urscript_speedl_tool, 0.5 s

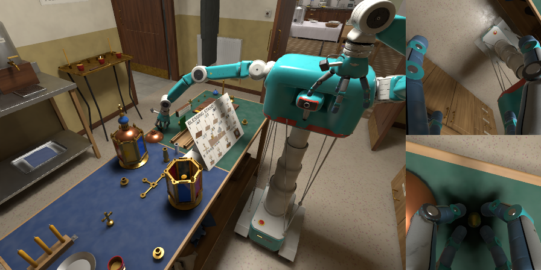R -288 827 1193, -25 97 6, 86 19 48, 29, tips 0 -21 123, 22 0 123, 0 21 123, -22 0 123. L 393 286 557, 0 100 0, -87 0 50, 126, tips 0 73 123, 73 0 123, 0 -73 123, -73 0 123. Base. Camera 1645, 0 60 80, 100 1 0

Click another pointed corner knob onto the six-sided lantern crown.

speedl(in_tool([-0.002, 0.003, 0.005, 0.01, -0.01, 0.00]), a=5) # right
rq_move(217) # right
set_thumb([0.000, 0.010, 0.000]) # right
set_index([-0.015, 0.000, -0.001]) # right
set_middle([0.000, -0.015, 0.000]) # right
set_ring([0.013, 0.000, 0.000]) # right
speedl(in_tool([0.000, 0.000, 0.000, 0.00, 0.00, 0.00]), a=5) # left
rq_move(0) # left
set_thumb([0.000, 0.000, 0.000]) # left
set_index([0.000, 0.000, 0.000]) # left
set_middle([0.000, 0.000, 0.000]) # left
set_ring([0.000, 0.000, 0.000]) # left
set_base([0.000, 0.000, 0.000])
